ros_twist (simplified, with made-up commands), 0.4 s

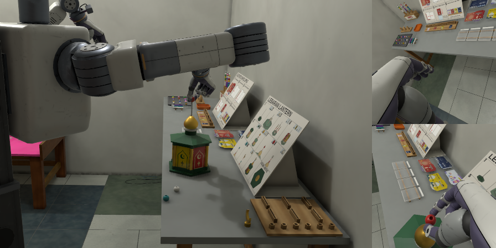R 598 -80 272, 0 45 -89, 100 0 0, 6, tips 15 33 124, 15 63 125, 7 45 62, -10 43 56, -22 42 51. L 503 368 404, 0 0 -100, -100 0 0, 96, tips 15 12 123, 21 -106 124, 4 -106 125, -13 -107 122, -28 -104 102. Base. Camera -420 -868 528, 75 60 -27, 63 -77 4

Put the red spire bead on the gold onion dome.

right_twist: {linear: {x: 0.000, y: 0.000, z: -0.012}, angular: {x: 0.00, y: 0.00, z: 0.00}}
right_gripper: {position: 0.000}
right_thumb: {thumb_x: 0.000, thumb_y: 0.000, thumb_z: 0.000}
right_index: {index_x: 0.000, index_y: 0.000, index_z: 0.000}
right_middle: {middle_x: 0.000, middle_y: 0.000, middle_z: 0.000}
right_ring: {ring_x: 0.000, ring_y: 0.000, ring_z: 0.000}
right_little: {little_x: 0.000, little_y: 0.000, little_z: 0.000}
left_twist: {linear: {x: 0.000, y: 0.000, z: 0.000}, angular: {x: 0.00, y: 0.00, z: 0.00}}
left_gripper: {position: 0.096}
left_thumb: {thumb_x: 0.000, thumb_y: 0.000, thumb_z: 0.000}
left_index: {index_x: 0.000, index_y: 0.000, index_z: 0.000}
left_middle: {middle_x: 0.000, middle_y: 0.000, middle_z: 0.000}
left_ring: {ring_x: 0.000, ring_y: 0.000, ring_z: 0.000}
left_little: {little_x: 0.000, little_y: 0.000, little_z: 0.000}
cmd_vel: {linear: {x: 0.000, y: 0.000}, angular: {z: 0.000}}
